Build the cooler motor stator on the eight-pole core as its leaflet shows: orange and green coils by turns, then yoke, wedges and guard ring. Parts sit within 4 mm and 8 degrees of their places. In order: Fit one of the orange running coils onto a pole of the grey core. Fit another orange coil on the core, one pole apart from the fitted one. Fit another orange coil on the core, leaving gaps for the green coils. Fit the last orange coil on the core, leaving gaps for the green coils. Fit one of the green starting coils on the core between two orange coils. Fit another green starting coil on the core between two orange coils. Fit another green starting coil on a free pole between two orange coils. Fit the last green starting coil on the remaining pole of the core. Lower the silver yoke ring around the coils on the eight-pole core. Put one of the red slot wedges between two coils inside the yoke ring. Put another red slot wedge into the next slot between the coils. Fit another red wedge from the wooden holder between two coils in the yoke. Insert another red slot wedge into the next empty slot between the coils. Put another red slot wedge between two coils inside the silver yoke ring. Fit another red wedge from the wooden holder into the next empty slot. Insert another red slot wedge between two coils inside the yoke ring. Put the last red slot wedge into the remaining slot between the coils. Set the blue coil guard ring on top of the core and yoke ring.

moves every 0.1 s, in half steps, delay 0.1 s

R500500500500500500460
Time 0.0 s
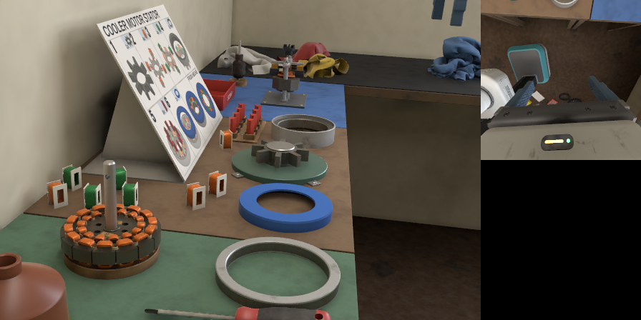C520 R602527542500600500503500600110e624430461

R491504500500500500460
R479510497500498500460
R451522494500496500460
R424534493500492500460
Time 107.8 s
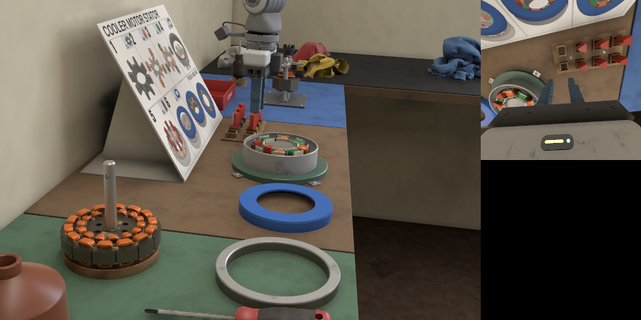C520 R510578549500600499521501598029e569475495

R495508543
R498514517
R499512502
hold
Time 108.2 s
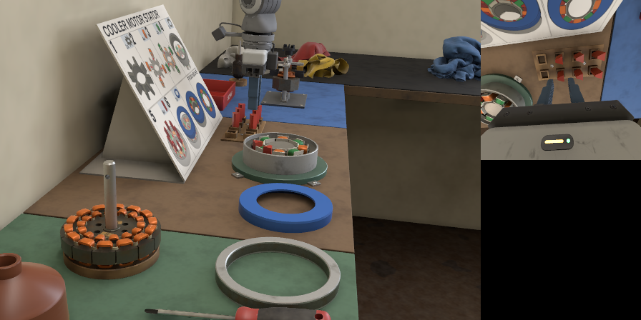C520 R509580556500600500517500599029e568480498

hold
R501500498
hold
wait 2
R500508500
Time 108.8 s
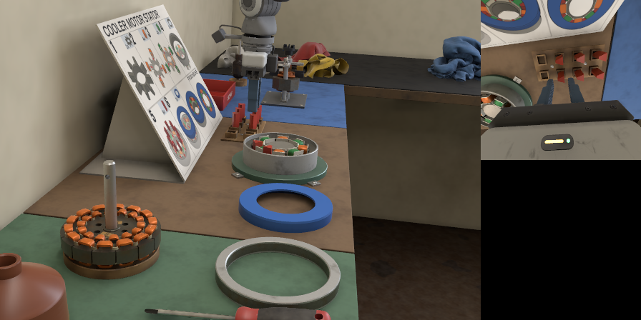C520 R509581556500600500517500599029e568479498

R500518500
R500522500
R500520500500498500479
R503512499
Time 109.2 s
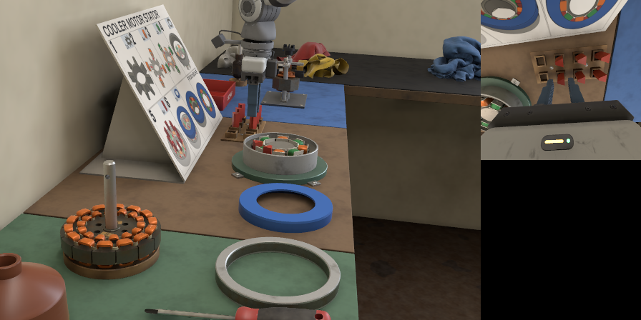C520 R509584556500600500517500599029e567481499

hold
hold
hold
hold
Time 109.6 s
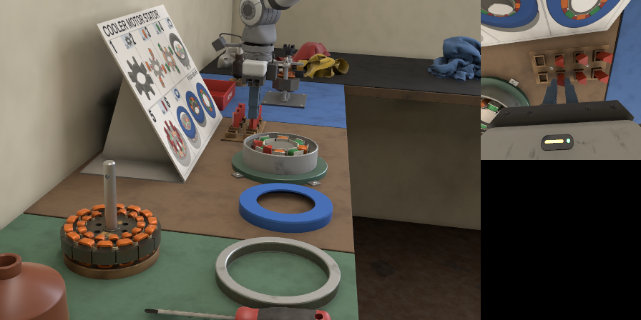C520 R509585556500600500516500599014e567481499

R500498500
R500486500
R500470500
R500446500
R501432498
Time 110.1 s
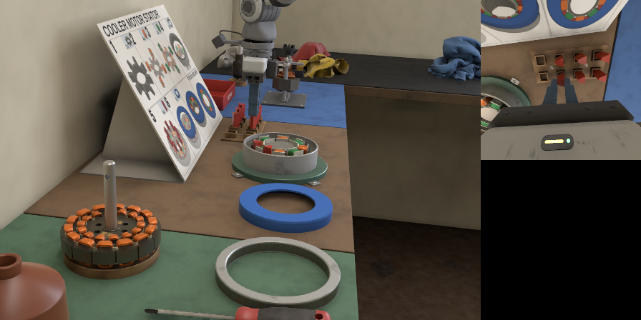C520 R509581556500600500516500599014e568479498

R501430489
R504446480500504500500
R505468478498522499500
R505486478497544501500
